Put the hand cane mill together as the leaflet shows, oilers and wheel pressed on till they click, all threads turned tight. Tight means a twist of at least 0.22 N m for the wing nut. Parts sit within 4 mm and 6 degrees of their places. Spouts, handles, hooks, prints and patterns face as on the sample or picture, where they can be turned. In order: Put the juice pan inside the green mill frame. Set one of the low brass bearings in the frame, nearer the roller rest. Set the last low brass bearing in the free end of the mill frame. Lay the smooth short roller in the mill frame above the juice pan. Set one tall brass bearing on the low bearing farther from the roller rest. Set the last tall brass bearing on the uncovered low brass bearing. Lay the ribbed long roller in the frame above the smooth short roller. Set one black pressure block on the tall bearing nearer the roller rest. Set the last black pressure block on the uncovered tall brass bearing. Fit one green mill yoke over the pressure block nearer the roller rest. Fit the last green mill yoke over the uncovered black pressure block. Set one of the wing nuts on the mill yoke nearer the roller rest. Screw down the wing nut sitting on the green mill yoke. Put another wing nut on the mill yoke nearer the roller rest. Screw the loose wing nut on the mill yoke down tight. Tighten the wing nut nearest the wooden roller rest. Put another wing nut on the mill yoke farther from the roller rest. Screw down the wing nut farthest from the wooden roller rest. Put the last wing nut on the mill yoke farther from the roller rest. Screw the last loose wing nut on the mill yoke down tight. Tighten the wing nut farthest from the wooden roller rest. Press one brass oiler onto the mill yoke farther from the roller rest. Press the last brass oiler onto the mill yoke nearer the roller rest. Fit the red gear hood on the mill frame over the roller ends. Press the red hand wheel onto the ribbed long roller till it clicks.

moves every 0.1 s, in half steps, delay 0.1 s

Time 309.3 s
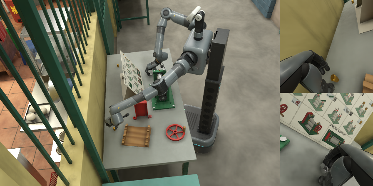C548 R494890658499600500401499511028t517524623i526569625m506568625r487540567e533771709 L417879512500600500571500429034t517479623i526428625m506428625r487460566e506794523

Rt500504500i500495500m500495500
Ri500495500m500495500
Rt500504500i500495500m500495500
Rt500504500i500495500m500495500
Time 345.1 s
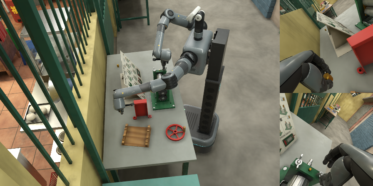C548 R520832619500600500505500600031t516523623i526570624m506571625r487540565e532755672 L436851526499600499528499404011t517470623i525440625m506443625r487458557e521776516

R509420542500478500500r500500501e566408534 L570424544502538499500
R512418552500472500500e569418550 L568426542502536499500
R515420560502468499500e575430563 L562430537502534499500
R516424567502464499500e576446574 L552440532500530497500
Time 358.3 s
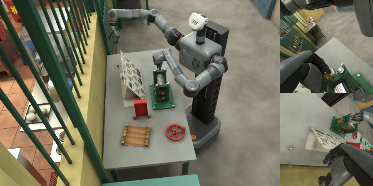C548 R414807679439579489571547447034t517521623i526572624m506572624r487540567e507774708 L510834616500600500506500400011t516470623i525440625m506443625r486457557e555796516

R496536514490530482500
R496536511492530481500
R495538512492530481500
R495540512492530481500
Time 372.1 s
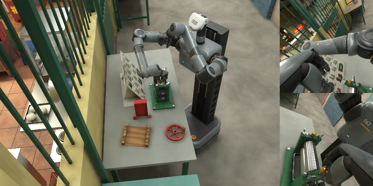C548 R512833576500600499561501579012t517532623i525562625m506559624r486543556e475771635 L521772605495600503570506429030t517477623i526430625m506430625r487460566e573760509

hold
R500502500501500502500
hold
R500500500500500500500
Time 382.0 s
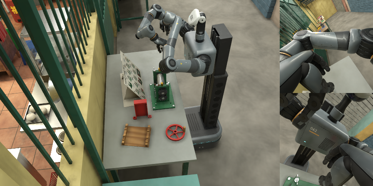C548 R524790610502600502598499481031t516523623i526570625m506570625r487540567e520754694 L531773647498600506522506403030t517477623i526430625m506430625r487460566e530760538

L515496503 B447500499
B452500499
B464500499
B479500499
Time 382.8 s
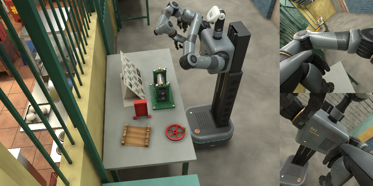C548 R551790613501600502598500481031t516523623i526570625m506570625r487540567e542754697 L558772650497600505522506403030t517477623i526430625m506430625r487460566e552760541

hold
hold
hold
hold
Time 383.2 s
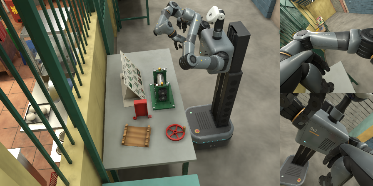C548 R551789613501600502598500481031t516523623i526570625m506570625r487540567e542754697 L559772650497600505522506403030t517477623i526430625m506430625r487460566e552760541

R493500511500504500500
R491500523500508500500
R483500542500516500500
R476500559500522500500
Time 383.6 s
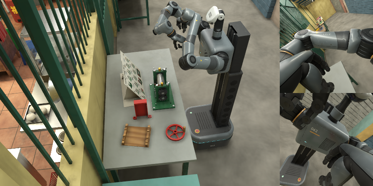C548 R550790615501600502597500478031t516523623i526570625m506570625r487540567e543754700 L558772650498600506522506403030t517477623i526430625m506430625r487460566e552760541

R467500576500528500500
R462500586500532500500
R460500587500532500500
R461500589501532502500
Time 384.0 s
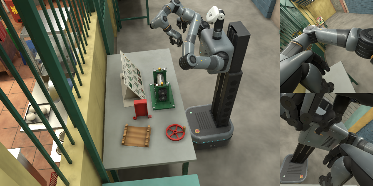C548 R542790633501600501590499456031t516523623i526570625m506570625r487540567e553759719 L558772650498600506522506403030t517477623i526430625m506430625r487460566e552760541

R461500589501534502500e557512560
R461498589500534500500e559510553
R460500587500532500500
R462500586502532499500 L499500498t500502500i500497500m500497500
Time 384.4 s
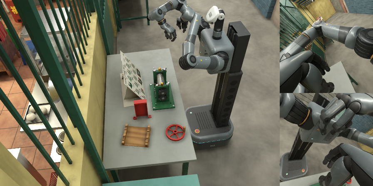C548 R533789653501600500576500435031t516523623i526570625m506570625r487540567e566762731 L559772650497600506522506403030t517477623i526430625m506430625r487460566e552760540

R465500578503530500500 L492502496500496500500t500508500i501492500m500492500
R471500562501524502500 L482504491500490500500t500512500i501488500m500488500
R480500545500518500500 L469506484501480502500
R487498529500512500500 L457510476503474500500
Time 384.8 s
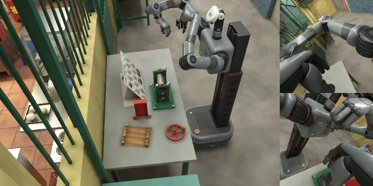C548 R526790668501600500561500420031t516523623i526570625m506570625r487540567e573765737 L556773649497600505527506404049t517486624i527420625m506420625r487460566e553760538

R495498512 L446512469503468500500
L441514466501464502500
R499500498 L441514463501464502500
L443516462501464502500
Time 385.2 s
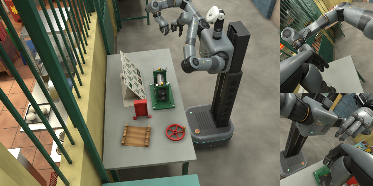C548 R525789671501600500558500418031t516523623i526570625m506570625r487540567e574765737 L545775643495600506547508412055t517489623i527418625m506417625r487460566e555761533

L444516460501462502500
L446514459501462502500
L446516456501462502500e521498475
L448516455501464502500
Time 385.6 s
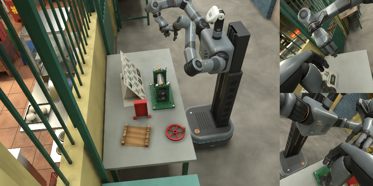C548 R525790671501600500558500418031t516523623i526570625m506570625r487540567e574765737 L531779634493600506572509431055t517489623i527417625m506417625r487460566e560762526

L451514452503464503500
L451516452503462503500
L452518451500462503500
L454518450500464503500
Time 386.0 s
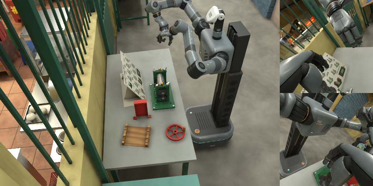C548 R525790671501600500558500418031t516523623i526570625m506570625r487540567e574765737 L522782624490599505587511451055t517489623i527417625m506417625r487460566e563763522

L455518449500464503500
L455518449501462502500
L457518447501462502500
L457518445500464503500
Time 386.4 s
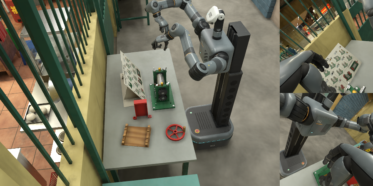C548 R525790671501600500558500418031t516523623i526570625m506570625r487540567e574765737 L510787612488599502597513481055t517489623i527417625m506417625r487460566e565765519

L460520445500464503500e506500495
L460522445500462503500e505500493
L460520442500462503500
L462522441500464503500
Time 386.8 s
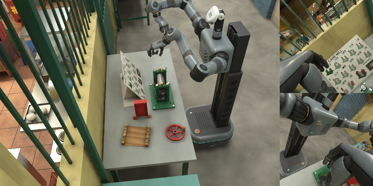C548 R525789671501600500558500418031t516523623i526570625m506570625r487540567e574765737 L501791599485599499599515509055t517489623i527417625m506417625r487460566e566765517

L462524441500464503500
L462524441501462502500
L465524441501462502500
L465526441500464503500
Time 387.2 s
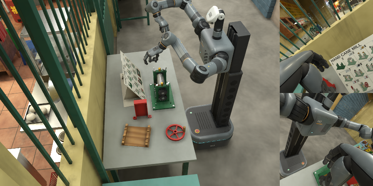C548 R525790671501600500558500418031t516523623i526570625m506570625r487540567e574765737 L494796588485599496593516533055t517489623i527417625m506417625r487460566e566767517

L466528440500464503500
L466528440500462503500e496508501
L468530439501462502500e496508501
L469530440501464502500e493510504
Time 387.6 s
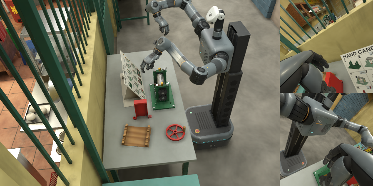C548 R525790671501600500558500418031t516523623i526570625m506570625r487540567e574765737 L485803573485599491578517560055t517489623i527417625m506417625r487460566e565770517

L470534442500464503500
L470536442500462503500
L472538443501462502500
L474538443500464500500
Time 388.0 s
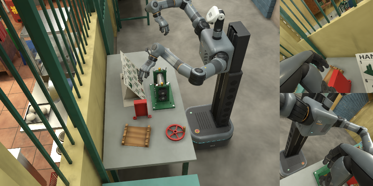C548 R525790671501600500558500418031t516523623i526570625m506570625r487540567e574765737 L479810560487598488558517580055t517489623i527417625m506417625r487460566e562774518

L477542447498464501500
L478546448498462501500
L479550452500462500500
L480552457500464500500e476520522
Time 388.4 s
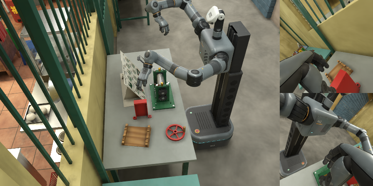C548 R525790671501600500558500418031t516523623i526570625m506570625r487540567e574765737 L474819548490598485533518593055t517489623i527417625m506417625r487460566e557779521

L484554464497464500500e476502530
L486552473494466499500e472496538
L490544482493468498500e471494544
L494536489493472495500e474496544
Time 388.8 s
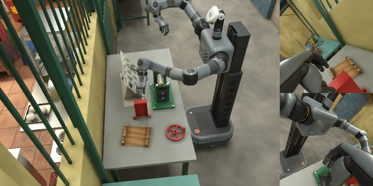C548 R525789671501600500558500418031t516523623i526570625m506570625r487540567e574765737 L471831540496598480508520598055t517489623i527417625m506417625r487460566e552779529

L495526494495480497500e479502535
L497516497496488498500e486500524
L500508497496494498500
hold
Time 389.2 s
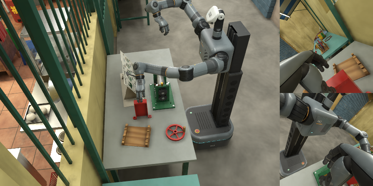C548 R524790671501600500558500418031t516523623i526570625m506570625r487540567e574765737 L470836539501597477495523597055t517489623i527417625m506417625r487460566e549779534

hold
hold
L503506500
L502516499501502502500e502496499
L503526497e501490502
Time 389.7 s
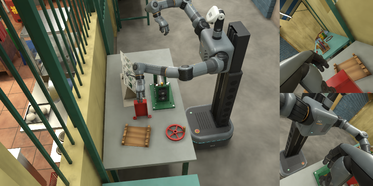C548 R525790671501600500558500418031t516523623i526570625m506570625r487540567e574765737 L470837539502597476495524597055t517489623i527417625m506417625r487460566e548780535

L503528497
L503528500
L500528500
L500520500
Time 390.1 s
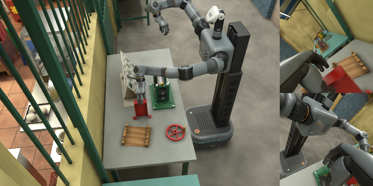C548 R525790671501600500558500418031t516523623i526570625m506570625r487540567e574765737 L470843539501597476495524597055t517489623i527417625m506417625r487460566e548780535

L500514500
hold
L500502500
Lt500496500i500503500m500503500
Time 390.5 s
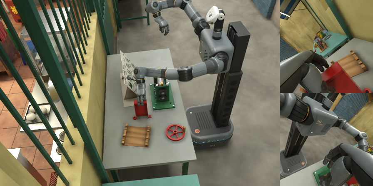C548 R525790671501600500558500418031t516523623i526570625m506570625r487540567e574765737 L470846539501597476495524597055t517489623i527417625m506417625r487460566e548781535

Lt500493500i500505500m500505500
Lm500505500
Lt500496500i500505500m500505500
Lt500497500i499505500m500505500
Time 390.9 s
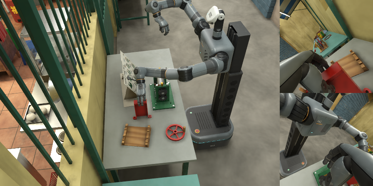C548 R525790671501600500558500418031t516523623i526570625m506570625r487540567e574765737 L470846539501597476495524597043t517483623i526423625m506423625r487460566e548782535

Lt500497500i499506500m500505500
Lt500497500i499506500m500505500
Lt500496500i499506500m500505500
Lt499500500i500502500m500505500
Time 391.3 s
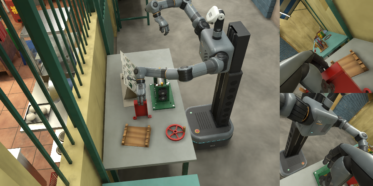C548 R525790671501600500558500418031t516523623i526570625m506570625r487540567e574765737 L470846539501597476495524597035t517480624i526429625m506428625r487460566e548782535

Lt500495499i500504499m500503499
Lt501482496i499509497m500507497r500500498
Lt503470492i499515496m500512495r500500497
Lt503467489i499516495m500514494r500500497
L502494499i499517495m500515494r500500497
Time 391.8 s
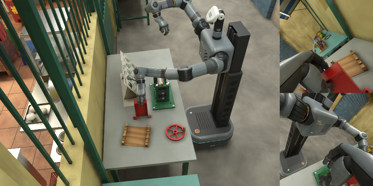C548 R525790671501600500558500418031t516523623i526570625m506570625r487540567e574765737 L470846539501597476495524597031t517478623i526431625m506431624r487460564e548782535

L502486499r500500497
L501474502500502500500r500500497
L504462502500504500500t504468489r500500497
L513444503500510500500
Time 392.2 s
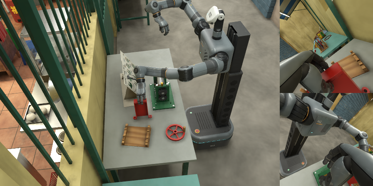C548 R524790671501600500558500418031t516523623i526570625m506570625r487540567e574765737 L470843539501597476496524597030t516478623i526431624m506431624r487460560e548780535

L520430502498516501500r500499498e527452473
L531416503498524501500
L541410503500528500500
L542414504500528500500t505468489r500499499
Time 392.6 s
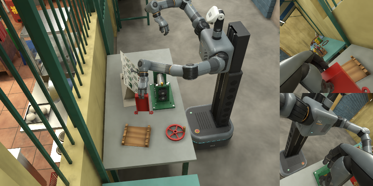C548 R524790671501600500558500418031t516523623i526570625m506570625r487540567e574765737 L475827539497597476510524596030t516478623i526431624m506431624r487459558e554771529

L539426504499526498500
L528444503499520498500
L517464502500512500500
L507482502500506500500
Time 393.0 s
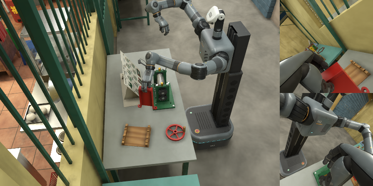C548 R525790671501600500558500418031t516523623i526570625m506570625r487540567e574765737 L483813540493597476527525593030t517478623i526431624m506431624r487458557e566763519

hold
hold
hold
hold
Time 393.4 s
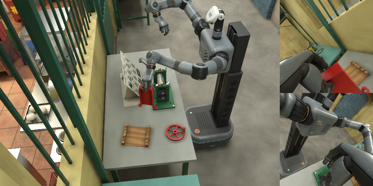C548 R524790671501600500558500418031t516523623i526570625m506570625r487540567e574765737 L483812540492597476528525593030t517478623i526431624m506431624r487458557e566763519

B500500505
B500500514
B500500526
L502498496 B500500536
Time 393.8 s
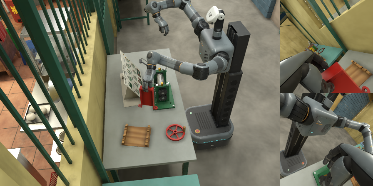C548 R523790668501600500561500421031t516523623i526570625m506570625r487540567e570765735 L486812535493597476525525594030t517478623i526431624m506431624r487458557e570763517

L503498495 B500500545
R502500496 B500500553
B500500560
R502500499 L503498500 B500500566
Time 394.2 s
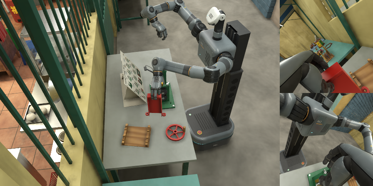C548 R517790650501600501572500431031t516523623i526570625m506570625r487540567e553765724 L501812513497597475510525596030t517478623i526431624m506431624r487458557e587763509

B500500571
R502498499 B500500576
L503498497 B500500579
B500500581
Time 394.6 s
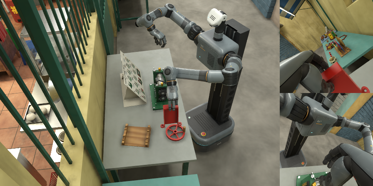C548 R514790624501600501586500449031t516523623i526570625m506570625r487540567e533765705 L529812488503597475488525596030t517478623i526431624m506431624r487458557e614763502

B500500581
B500500580
B500500578
B500500575
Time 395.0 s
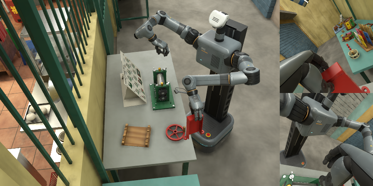C548 R517790600501600501595500468031t516523623i526570625m506570625r487540567e519765686 L560812469508597477468525592030t517478623i526431624m506431624r487458557e637763501

B500500570
L500496503 B500500564
B500500557
B500500549
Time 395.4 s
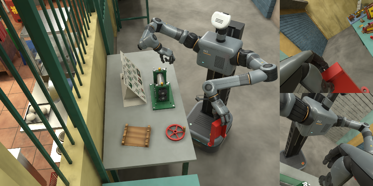C548 R525790575500600501600500490031t516523623i526570625m506570625r487540567e507765656 L597812458513597479448525582030t517478623i526431624m506431624r487458557e668763507

L497496503 B500500540
R498500504 B500500530
B500500520
L497496503 B500500511
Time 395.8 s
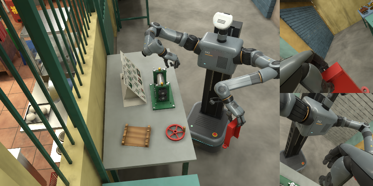C548 R530790565500600501600500500031t516523623i526570625m506570625r487540567e505765644 L613812455515597480441525577030t517478623i526431624m506431624r487458557e679763512

R498500504 L495496504 B502500500
Le497492503 B506500485
B513500468
R494502499 L494500499 B519499452
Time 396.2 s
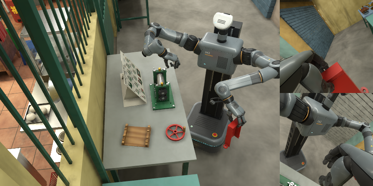C548 R528789567500600501600500497031t516523623i526570625m506570625r487540567e504765646 L606812454514597479443525579030t517478623i526431624m506431624r487458557e673762508

R492502499 L492502499 B524499440
R493502501 L492500499m500514495r500499499 B527498433
B529498431
R501500504 L500496503 B529498431
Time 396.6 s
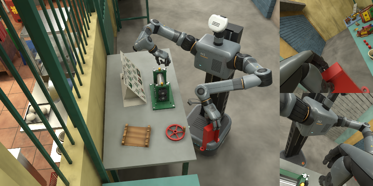C548 R513790576500600501598500480031t516523623i526570625m506570625r487540567e504765657 L571812452511597478457525587030t517478623i526431624m506431624r486457557e651762496

B528498435
B525498442
B520499453
L504498502 B514499468
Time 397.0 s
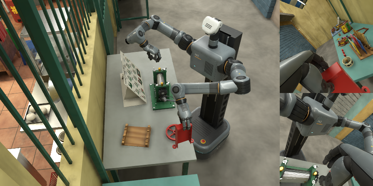C548 R499790590501600501592500461031t516523623i526570625m506570625r487540567e507765671 L533812457506597476475525594030t517478623i526431624m506431624r486457556e618762484

R506496501 L508496501 B508500483
R509496498501500502500
L509496498
hold
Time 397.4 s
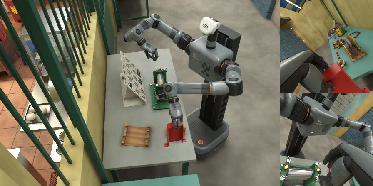C548 R497790593500600501590500457031t516523623i526570625m506570625r487540567e508765675 L524812459505597476479525595030t517478623i526431624m506431624r486457556e607762482

hold
hold
L497498505500504500500 B500500500
L496498511500510500500
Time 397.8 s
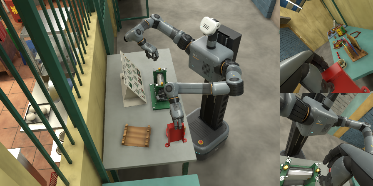C548 R497790593500600501591500458031t516523623i526570625m506570625r487540567e507765675 L525812459505597476480525595030t517478623i526431624m506431624r486457556e608762482

L494498518500518500500
L491498523498526501500
L487498529498532501500
L485498533500536500500
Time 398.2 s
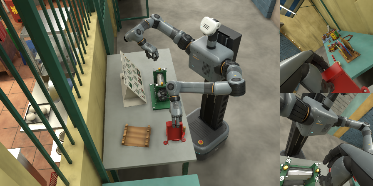C548 R497790593500600501591500458031t516523623i526570625m506570625r487540567e507765675 L523812462501597475494525597030t517478623i526431624m506431624r486457556e610762481

L485498535500536500500
L487500534498536501500
L487500534498538501500e523496499
L485500533500538500500
